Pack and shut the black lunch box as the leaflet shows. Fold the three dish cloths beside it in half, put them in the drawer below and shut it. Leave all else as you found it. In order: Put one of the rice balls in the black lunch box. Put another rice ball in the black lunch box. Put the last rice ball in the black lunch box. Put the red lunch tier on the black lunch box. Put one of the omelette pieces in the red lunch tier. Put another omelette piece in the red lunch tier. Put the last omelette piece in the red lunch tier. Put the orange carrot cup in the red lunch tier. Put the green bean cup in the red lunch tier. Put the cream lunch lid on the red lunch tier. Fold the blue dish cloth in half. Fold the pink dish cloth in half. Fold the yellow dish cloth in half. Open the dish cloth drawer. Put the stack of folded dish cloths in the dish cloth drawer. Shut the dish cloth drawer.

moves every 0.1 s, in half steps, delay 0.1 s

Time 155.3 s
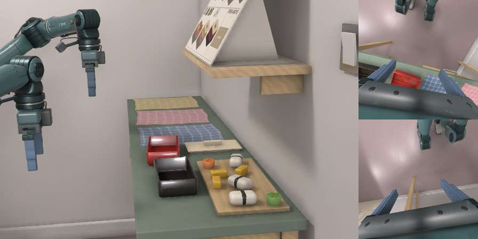C515 R413595513500600500483500598110e386552444 L432570605500600500483500598110e378528656

hold
R500500500500504500500 L498500500500498500500
R500500502500510500497 L496502503500496500500
R499500504500518502500 L493502506500492500500
R499498506500526502500 L489504508500488500500
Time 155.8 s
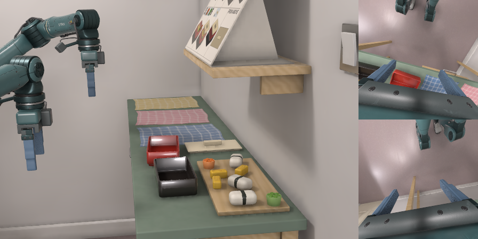C515 R413595513500600500488500599107e386552444 L431570605500600500481500598110e378528656

R499498506502532502500 L486504509500484500500
R500498508502536502496 L484504510500482500500
R498498509502538502500 L484504510500482500500
R498498509500538502500 L484506510500482500500
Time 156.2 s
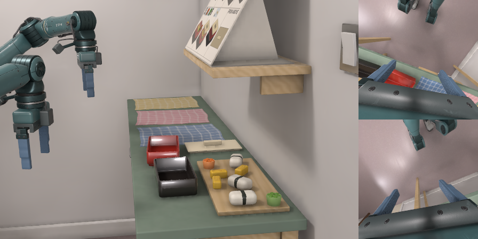C515 R413595515499600501512499599103e387552445 L428571607500600500469500595110e376527659

R500498508500538502500 L484506510500482500500
R500498508500538502495 L484504510500482500500
R499498506502536502500e498492502 L484504511500484500500
R499498506502538502500 L484504510500484500500
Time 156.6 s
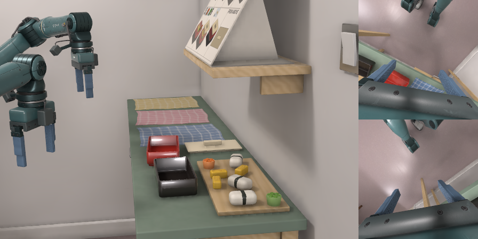C515 R413594517498600502539499592098e388551446 L425572609500600500457500590110e373527662

R500498508502538502500 L484504510500482500500
R500500508500536502496 L484506510500482500500
R500498508500538502500 L484506511500482500500
R500498508502538502500 L484504511500482500500e484494510
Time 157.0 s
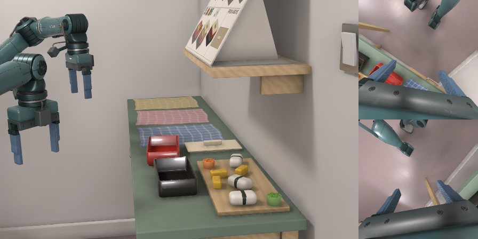C515 R413594518498600504563498578094e388550446 L421574611501600500445500584110e370527665

R500498508502538502500 L484504510500482502500e484492510
R500500508502538502495 L484504510500482502500
R500500508502536502500 L484504510500484500500
R500500508500536502500 L484504510500484500500
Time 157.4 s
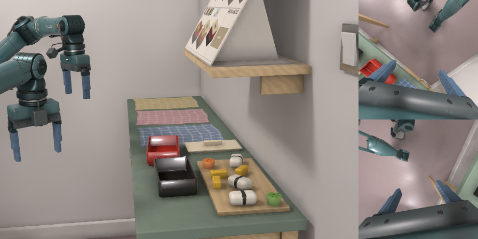C515 R413594520498600506582498557089e388549446 L418574613500600500435500576110e367526668

R500498508501538504500e498488502 L484506510500482500500
R502498508503538504496 L484506511500482500500
R502498508502538502500 L484504511500482500500
R500500508500538502500 L484504510500482500500
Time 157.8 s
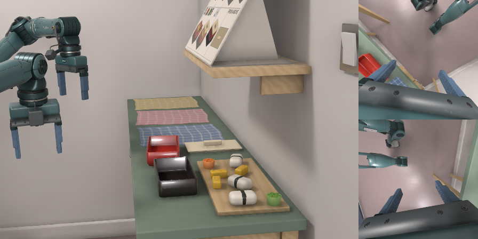C515 R413593522498600508595500532085e388547447 L414576616500600500425500567110e364526670

R500500508502536500500 L484506510500482500500
R502500508504536497496 L484504510500482500500
R502500508505538497500 L484504510500482500500
R502500510505538497500 L484504510500484500500
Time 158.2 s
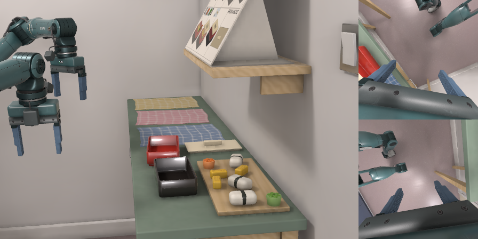C515 R413593523501599510600498505081e388547447 L411576618500600500417500556110e361527673

R504500509505538497500 L486506511500484500500
R504500507505536497496 L486506509500482500500e483496508
R502500508505538497500e494490499 L484504510500482500500
R502500508505538497500 L484504510500482500500
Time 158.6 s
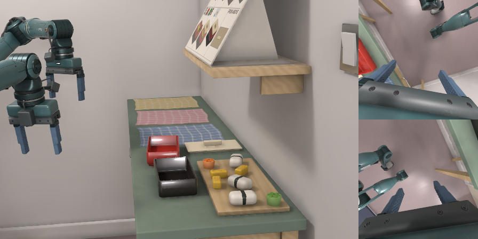C515 R413593525507599513597497477077e387547447 L408578620500600500411500545110e357527675

R504500509504536497500 L484504511500482502500
R504500507504536497496 L484506511500482502500
R504498507505538495500 L484504510500482500500
R504498507505538495500 L484504510500482500500
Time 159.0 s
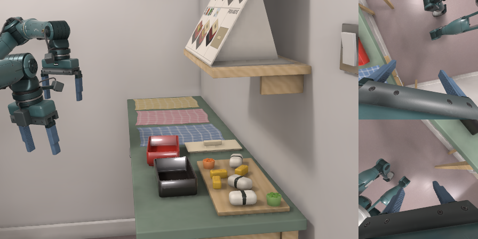C515 R414593527513598514587495451073e387545447 L404579622500600500405500533110e354527677

R504500507505536497500 L484504510500484500500
R504500507505538497496 L484506511500484500500
R502500508505538497500 L484506510500482500500
R502500508505538497500e500482508 L484506510500482500500
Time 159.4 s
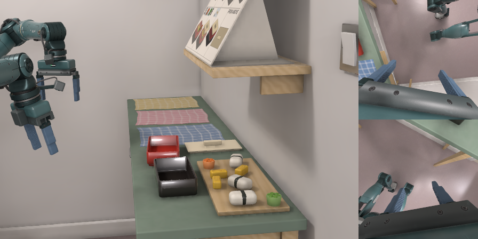C515 R415593529519597513570496429069e387544448 L401580624500600500402500520110e351528680

R503500505504536497500 L484504510500482500500
R503498505504538497495 L484504511500482500500
R503500505505538497500 L484504511500482500500
R503500505505538497500 L484506510500482500500e481500506
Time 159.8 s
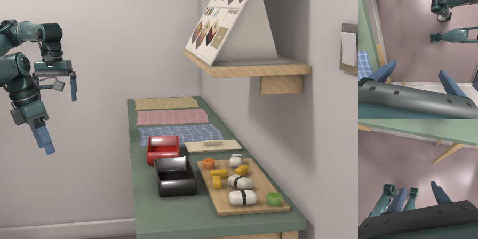C515 R415593530525596510548497412064e388540450 L397581627500600500400500507110e347529682

R503500505505534497500 L484504510500484500500
R503500505504532497500 L486504509500486500500
R501500506504526497500 L489504506500488502500
R501500504502520498497 L493504506500490502500
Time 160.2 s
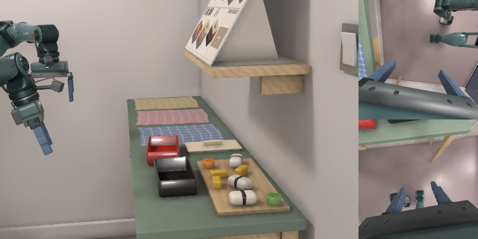C515 R416593531529595507524499403064e389538452 L394582628500600500400500495110e343530683

R500500502502512498497 L495502503500494500500
hold
hold
hold
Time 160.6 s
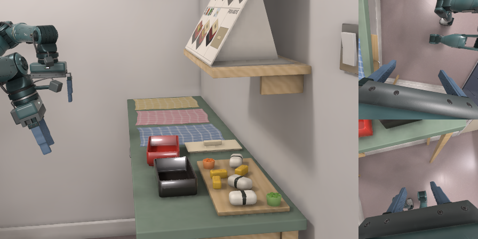C515 R416593532531595505517500401061e390536454 L393582629500600500400500492110e342531684

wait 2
B501500500
B507499500
B517497500
B530495500
R504502499 B541493500
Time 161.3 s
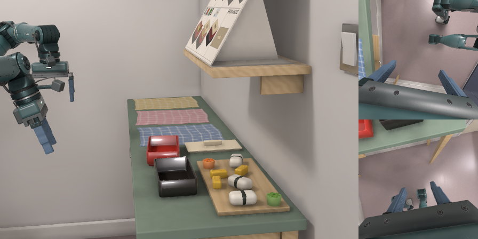C515 R419593532531595505517500402061e393536454 L396582629500600500400500492110e345531684

B550492500
B557491500
B563490500
B566490501
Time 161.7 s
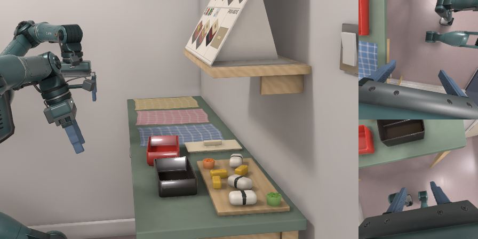C515 R439593532531595505517500402061e413537454 L416582629500600500400500492110e366531684

B566490501
B564490500
B560490500
B555491500
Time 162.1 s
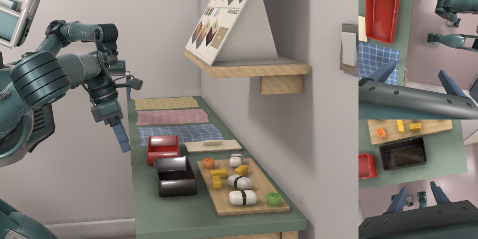C515 R468593532531595505517500402061e442537455 L445582630500600500400500491110e394531685

B546492500
B537494500
B526496500
B515498500
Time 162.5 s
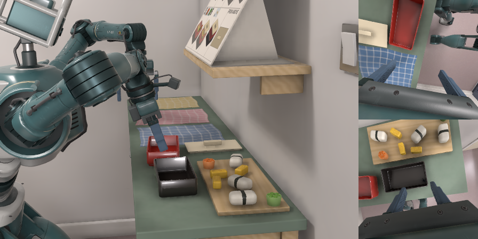C515 R489593532531595506517500402061e463537455 L466582630500600500400500491110e415531685

hold
hold
hold
hold
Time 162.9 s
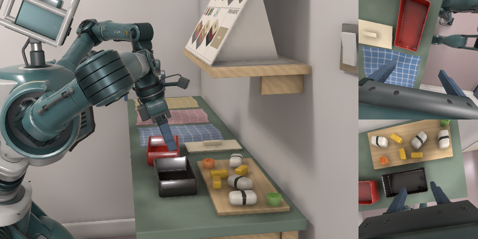C515 R493593533531595506517500402061e467537455 L469582630500600500400500491110e419531685

hold
hold
R507504492
R515508483500502498500
R524512470
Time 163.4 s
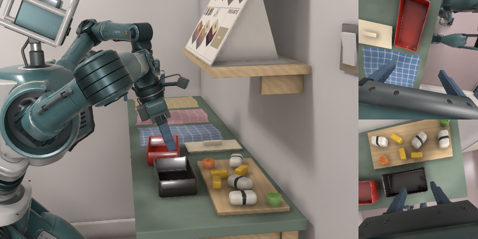C515 R493593532531595506517500402061e466537454 L469582630500600500400500491110e419531685

R533516462501502496500
R540518459501504496500
R544520458501504494500
R547518460
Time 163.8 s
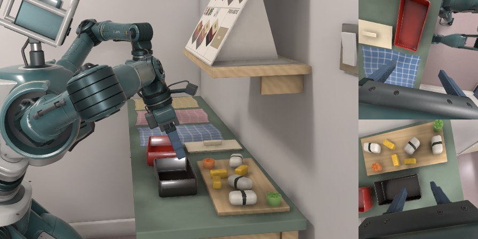C515 R500597525533594505516500401061e464543449 L469582630500600500400500491110e419531685

R547520462501502496500
R550518463501504494500
R550518465
R551518469499502496500e497512495
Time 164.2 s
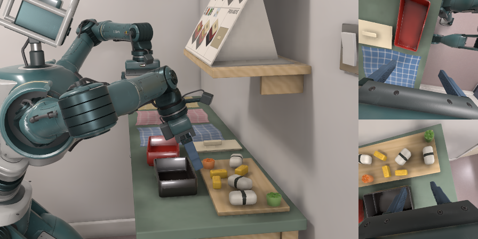C515 R510601517537593505514500401061e460549444 L469582630500600500400500491110e419531685

R553518471499502496500e497506495
R555518472e502506498
R556516474501500496500e504506501
R552516477501500496500
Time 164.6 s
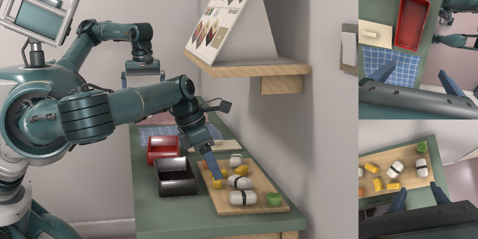C515 R521604511539592505512500401061e460551444 L469582630500600500400500491110e419531685

R547514480499502496500
R538510486499502496500
R529506492
R516502497
